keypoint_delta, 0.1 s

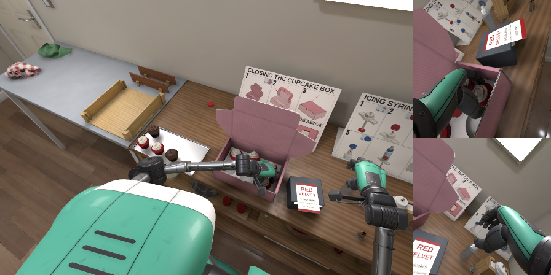R 416 674 343, 14 90 41, 29 -44 85, 34, tips 15 23 125, 21 71 125, 4 71 125, -12 72 122, -28 74 110. L 180 870 420, 0 100 -1, -92 -1 -39, 62, tips 15 -8 124, 24 -85 125, 6 -86 125, -10 -42 61, -22 -41 55. Base. Camera 913, -5 79 61, 100 7 0

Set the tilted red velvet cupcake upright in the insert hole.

R500500500499502496501498504t500500500i500500500m500500500r500500500l500500500 L500500500496500498504500502t500501500i500500500m500499500r500500503l501502503 B500500500
